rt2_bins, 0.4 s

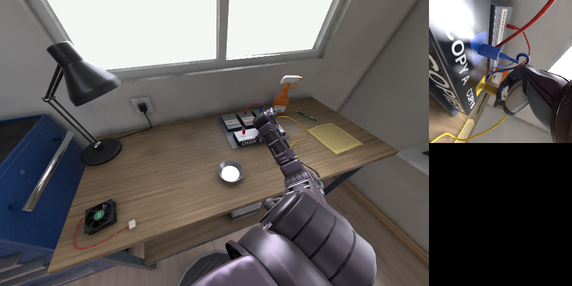R 373 -656 82, -36 -80 -48, 91 -41 -1, 0, tips 13 31 91, 16 44 93, 6 37 52, -8 36 47, -18 35 43. Base. Head -39 46. Camera 112 -52 524, 54 -43 -72, -62 -78 0

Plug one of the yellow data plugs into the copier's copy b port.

0 128 127 128 128 127 136 255 128 128 128 128 128 128 128 128 128 128 128 128 128 128 128 128 128 128 128 128
